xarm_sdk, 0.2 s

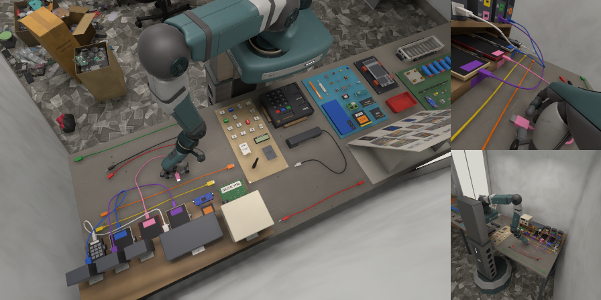R 229 -406 803, 34 -3 -94, -10 -100 0, 14, tips 18 26 107, 17 67 108, 6 43 74. Base. Camera 520 -355 1690, -33 18 -93, 40 92 3
arm.set_servo_cartesian([228.9, -405.9, 802.7, -179.9, -19.9, -5.7])
arm.set_gripper_position(123)
arm.move_thumb(17.5, 26.4, 106.7)
arm.move_index(17.1, 67.2, 108.2)
arm.move_middle(6.1, 43.3, 74.2)
base.move(0.0, 0.0, 0.0)

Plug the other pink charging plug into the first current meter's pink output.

arm.set_servo_cartesian([229.5, -405.7, 797.6, -179.9, -20.0, -5.6])
arm.set_gripper_position(121)
arm.move_index(17.0, 66.9, 108.2)
arm.move_middle(5.8, 43.6, 74.5)
